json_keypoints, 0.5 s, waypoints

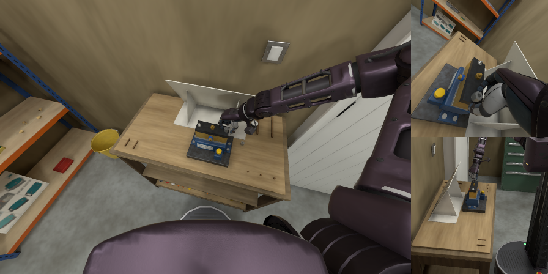R 456 -89 193, 0 -1 -100, 53 85 -1, 19, tips 13 17 105, 12 61 105, 5 36 62, -8 33 55, -18 33 50. Base. Head 0 57. Camera 121 -1 652, 54 0 -84, 0 -100 0
{"arm": {"points": [456.4, -87.7, 313.4, 445.8, -105.3, 193.5, 466.4, -72.1, 193.2], "thumb": [12.8, 17.2, 104.6], "index": [12.3, 61.2, 105.3], "middle": [5.1, 36.5, 62.3], "ring": [-8.5, 33.5, 55.1], "little": [-17.9, 32.6, 50.1]}, "base": [0.0, 0.0, 0.000], "head": [0.001, 0.997]}

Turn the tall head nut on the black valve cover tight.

{"arm": {"points": [458.7, -89.7, 313.6, 459.7, -110.1, 193.8, 457.5, -71.3, 193.4], "thumb": [12.7, 17.3, 104.6], "index": [12.8, 61.3, 105.3], "middle": [4.7, 36.5, 61.9], "ring": [-8.5, 33.6, 54.8], "little": [-17.3, 32.7, 49.4]}, "head": [-0.001, 0.997]}
